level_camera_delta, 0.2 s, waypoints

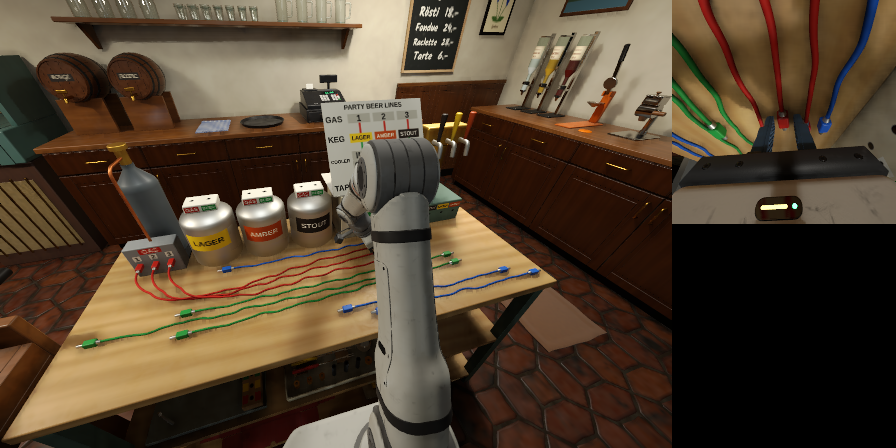R 150 577 621, 47 87 15, -30 -1 95, 27. Base. Camera 1396, 0 60 80, 100 0 0

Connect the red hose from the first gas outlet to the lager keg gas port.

R500507500500500500501 B500500500
